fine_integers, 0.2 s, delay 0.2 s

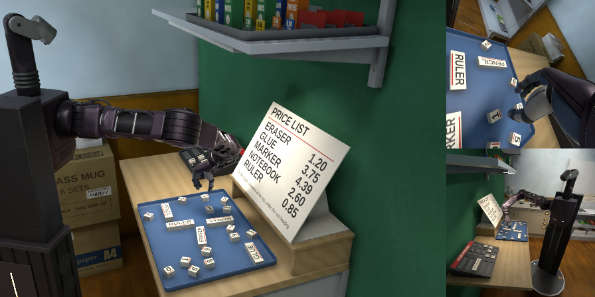R 236 -455 104, 10 -4 -99, 36 93 0, 30, tips 12 18 105, 20 61 106, 5 61 105, -8 34 55, -18 33 50. Base. Camera -894 -723 758, 90 16 -40, 18 -98 1
23596,-45541,10419,5604,29821,-270,3028,1222,1806,10473,2035,6099,10573,484,6089,10517,-809,3374,5550,-1759,3274,4974,0,0,0

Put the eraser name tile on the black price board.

11682,-47407,7723,-2934,31022,82,3042,1231,1810,10475,2034,6105,10571,566,6138,10594,-818,3363,5497,-1738,3267,4976,12,10,0
